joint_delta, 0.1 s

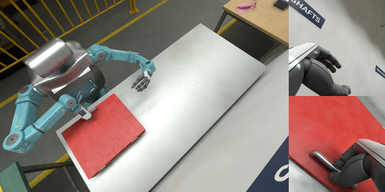R joints 116 26 -93 136 84 -89 108, 343 -61 123, -34 -1 -94, 94 3 -34, 0, tips 15 39 124, 21 54 127, 4 50 122. L joints 21 50 14 112 141 -40 -9, 490 272 335, 12 -99 -3, -76 -8 -65, 44, tips 15 -17 124, 22 -76 125, 4 -76 125. Torso joints 209. Base. Camera 812 112 1039, -32 21 -92, 63 77 -4

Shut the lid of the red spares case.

R501501502503501500501500t500500499i500505500m500504500 L499500501501500500500501t500500500i500500500m500500500
